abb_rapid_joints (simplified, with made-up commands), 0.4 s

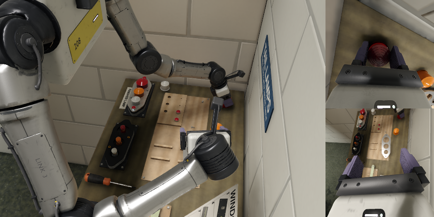R joints 20 30 -27 110 -91 85 -61, 407 -102 378, -21 80 -56, 97 25 -1, 94. L joints 14 3 33 55 4 -45 -22, 484 440 31, 42 11 -90, 26 -97 0, 54. Torso joints 692. Camera 423 -656 1010, -15 70 -70, 98 20 -1
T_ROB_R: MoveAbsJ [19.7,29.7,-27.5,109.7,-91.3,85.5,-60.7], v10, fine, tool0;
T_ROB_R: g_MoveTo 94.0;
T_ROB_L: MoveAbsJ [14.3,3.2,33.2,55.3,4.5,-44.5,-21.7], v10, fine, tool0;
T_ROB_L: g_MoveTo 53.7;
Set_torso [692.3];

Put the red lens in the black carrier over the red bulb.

T_ROB_L: MoveAbsJ [4.3,-0.9,31.0,73.8,8.3,-55.1,-29.2], v200, fine, tool0;
T_ROB_L: g_MoveTo 44.2;
